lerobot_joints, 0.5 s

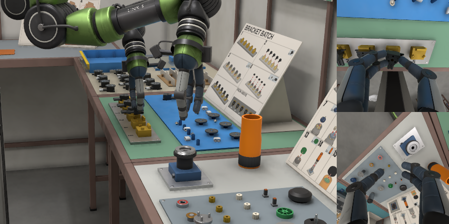R joints 29 -6 115 -42 -107 -99, 333 -441 993, 0 0 -100, 55 84 0, 38, tips 0 -28 145, 12 27 147, -12 27 147. L joints -27 -17 104 39 -71 104, 324 25 874, 5 -3 -100, -6 -100 2, 23, tips 0 21 145, 12 -21 146, -12 -17 146. Torso joints 778. Base. Camera 13 -1514 1311, 24 93 -28, 97 -25 2
{"right_j1.pos": 28.9, "right_j2.pos": -6.4, "right_j3.pos": 115.2, "right_j4.pos": -42.0, "right_j5.pos": -106.9, "right_j6.pos": -99.1, "right_grip.pos": 30, "right_thumb_x.pos": 0.0, "right_thumb_y.pos": -28.2, "right_thumb_z.pos": 145.5, "right_index_x.pos": 11.5, "right_index_y.pos": 26.9, "right_index_z.pos": 146.6, "right_middle_x.pos": -11.5, "right_middle_y.pos": 26.9, "right_middle_z.pos": 146.6, "left_j1.pos": -26.7, "left_j2.pos": -17.2, "left_j3.pos": 104.3, "left_j4.pos": 39.0, "left_j5.pos": -70.6, "left_j6.pos": 104.2, "left_grip.pos": 18, "left_thumb_x.pos": 0.0, "left_thumb_y.pos": 20.9, "left_thumb_z.pos": 144.6, "left_index_x.pos": 11.5, "left_index_y.pos": -21.3, "left_index_z.pos": 146.0, "left_middle_x.pos": -11.5, "left_middle_y.pos": -16.5, "left_middle_z.pos": 146.4, "t1.pos": 777.5, "forward.pos": 0.0, "left.pos": 0.0, "turn_left.pos": 0.0}

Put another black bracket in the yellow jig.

{"right_j1.pos": 28.9, "right_j2.pos": -6.4, "right_j3.pos": 115.2, "right_j4.pos": -42.0, "right_j5.pos": -106.9, "right_j6.pos": -99.1, "right_grip.pos": 30, "right_thumb_x.pos": 0.0, "right_thumb_y.pos": -28.4, "right_thumb_z.pos": 145.5, "right_index_x.pos": 11.5, "right_index_y.pos": 27.3, "right_index_z.pos": 146.7, "right_middle_x.pos": -11.5, "right_middle_y.pos": 27.3, "right_middle_z.pos": 146.7, "left_j1.pos": -27.8, "left_j2.pos": -15.8, "left_j3.pos": 102.4, "left_j4.pos": 37.2, "left_j5.pos": -69.9, "left_j6.pos": 109.4, "left_grip.pos": 6, "left_thumb_x.pos": 0.0, "left_thumb_y.pos": 10.4, "left_thumb_z.pos": 141.1, "left_index_x.pos": 11.5, "left_index_y.pos": -12.2, "left_index_z.pos": 143.3, "left_middle_x.pos": -11.5, "left_middle_y.pos": -7.8, "left_middle_z.pos": 143.4, "t1.pos": 777.5, "forward.pos": 0.1, "left.pos": 0.1, "turn_left.pos": 0.0}
